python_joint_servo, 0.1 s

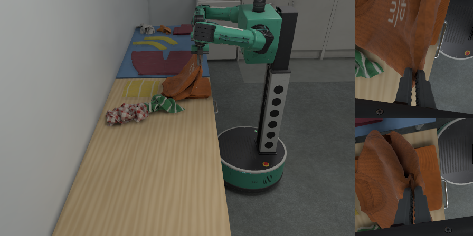R joints 81 43 -78 132 88 -98 -2, 413 -144 1046, 0 0 -100, -100 0 0, 4. L joints 112 30 -111 128 -81 71 3, 412 83 1044, 0 0 -100, -100 0 0, 7. Torso joints 687. Base. Camera 492 1949 1896, 3 -82 -57, -100 -2 -3
right.servo_j([1.407, 0.750, -1.366, 2.295, 1.533, -1.719, -0.042])
right.gripper.move(0.004)
left.servo_j([1.948, 0.528, -1.943, 2.232, -1.419, 1.238, 0.048])
left.gripper.move(0.007)
torso.move(0.687)
base.move(0.000, 0.000, 0.000)

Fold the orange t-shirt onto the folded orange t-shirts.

right.servo_j([1.454, 0.740, -1.323, 2.294, 1.610, -1.754, -0.025])
right.gripper.move(0.002)
left.servo_j([1.990, 0.546, -1.898, 2.231, -1.349, 1.278, 0.024])
left.gripper.move(0.008)
